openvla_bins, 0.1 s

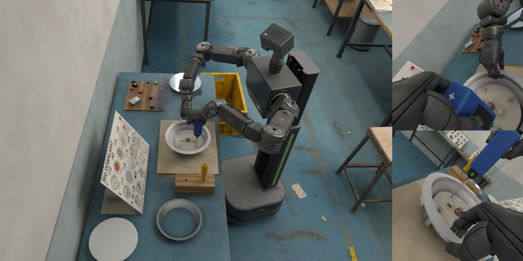R -43 -53 1862, -5 78 63, 3 63 -78, 14, tips 14 28 104, 20 54 106, 6 55 105, -9 36 47, -18 35 43. L 7 -35 1648, -4 66 75, 88 38 -28, 33, tips 27 -13 104, 17 -62 105, 4 -57 103, -9 -36 47, -18 -35 42. Base. Camera 1410, 5 -68 -74

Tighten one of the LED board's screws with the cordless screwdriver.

128 128 128 128 128 128 0 128 128 128 128 128 128 128 128 128 128 128 128 128 128 128 128 128 128 128 128 128 58 127 128 128 128 128 128 128 128 128 128 128 128 128 128 128 128 128 128
